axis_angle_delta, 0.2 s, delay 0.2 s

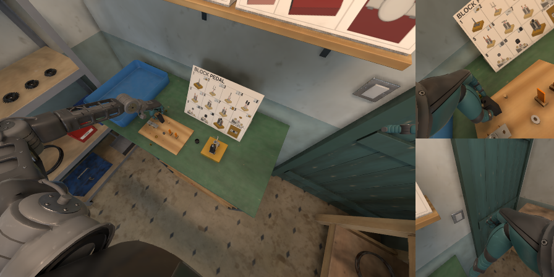R 540 -258 542, 49 29 -82, 50 -87 0, 96, tips 15 -12 123, 21 106 124, 4 106 125, -13 107 122. L 492 539 81, 0 0 -100, -100 9 0, 21, tips 14 -21 124, 15 -73 126, 6 -43 74, -10 -40 66. Base. Head 31 64. Camera 213 32 775, 38 22 -90, 51 -86 0

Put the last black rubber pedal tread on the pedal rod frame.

right position: 0.0 0.0 0.0
left position: -0.1 0.1 0.0; gripper: 1.3; thumb: 0.0 -0.5 0.0; index: 0.0 0.8 0.0; middle: 0.0 0.0 0.0; ring: 0.0 0.0 -0.1
